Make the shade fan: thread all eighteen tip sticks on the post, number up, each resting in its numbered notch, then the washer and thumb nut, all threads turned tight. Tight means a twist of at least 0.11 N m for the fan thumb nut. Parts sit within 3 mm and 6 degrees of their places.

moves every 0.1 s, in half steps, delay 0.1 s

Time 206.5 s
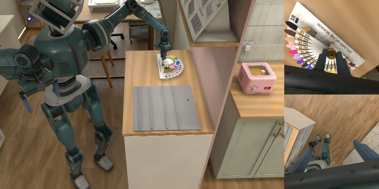C543 R409671425500600500431500427110e337633441 L542774647500600501451500587025e485672639

hold
hold
L498498500500498500510
L498498500500498500509
hold
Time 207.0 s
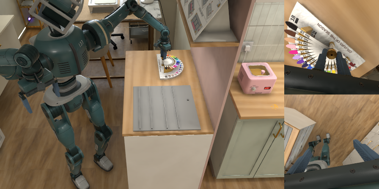C543 R409671425500600500431500427110e337633441 L542774647500600500452500588032e485672639

hold
L502502500500492500500
L500500500500456500500
L500500500500418500500e509490491
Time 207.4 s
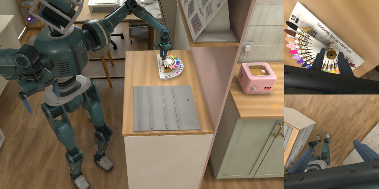C543 R408671425500600500431500427110e337633441 L542774647500600501446500584034e485671639

L500500500500400500500
L500500500500398500500
L500500500500398500500
L500500500500396500500
